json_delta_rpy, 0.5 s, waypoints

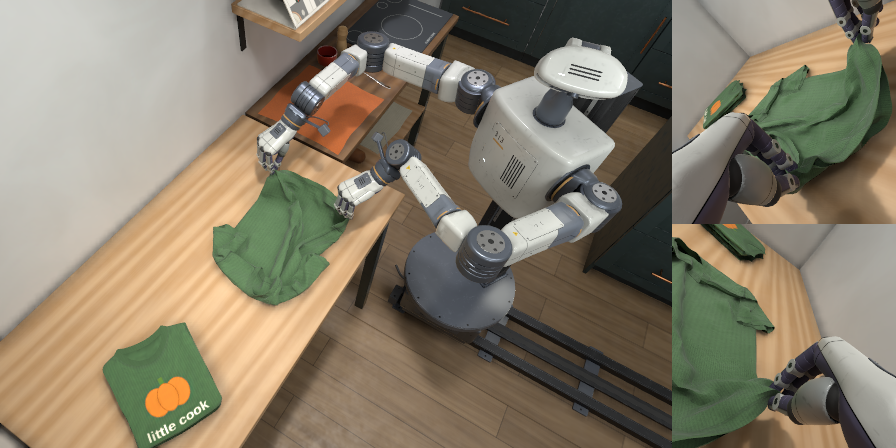R 647 -353 892, 17 3 -98, 97 19 18, 0, tips 17 40 126, 24 53 126, 6 51 127, -13 47 122, -27 48 109. L 530 -137 893, 17 -2 -99, -98 13 -17, 0, tips 15 -37 125, 21 -52 126, 4 -52 126, -12 -47 122, -27 -49 110. Base. Camera 975 471 1917, -32 -46 -83, -87 48 7

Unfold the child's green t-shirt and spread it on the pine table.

{"right": {"position": {"x": 45.1, "y": 27.6, "z": 26.0}, "rotation": {"roll": 1.3, "pitch": -5.4, "yaw": -0.2}, "thumb": {"thumb_x": 1.1, "thumb_y": 35.0, "thumb_z": -16.7}, "index": {"index_x": -4.4, "index_y": -18.2, "index_z": -8.7}, "middle": {"middle_x": -0.7, "middle_y": -12.0, "middle_z": -6.3}, "ring": {"ring_x": 0.0, "ring_y": -0.1, "ring_z": 0.0}, "little": {"little_x": -0.4, "little_y": 0.7, "little_z": 0.0}}, "left": {"position": {"x": 42.4, "y": 26.8, "z": 28.0}, "rotation": {"roll": -0.7, "pitch": -6.2, "yaw": -0.4}, "thumb": {"thumb_x": 3.8, "thumb_y": -33.9, "thumb_z": -15.8}, "index": {"index_x": -2.3, "index_y": 19.9, "index_z": -8.9}, "middle": {"middle_x": 0.6, "middle_y": 10.5, "middle_z": -5.4}, "ring": {"ring_x": 0.1, "ring_y": -0.8, "ring_z": -0.4}, "little": {"little_x": 0.1, "little_y": -0.4, "little_z": 0.0}}}
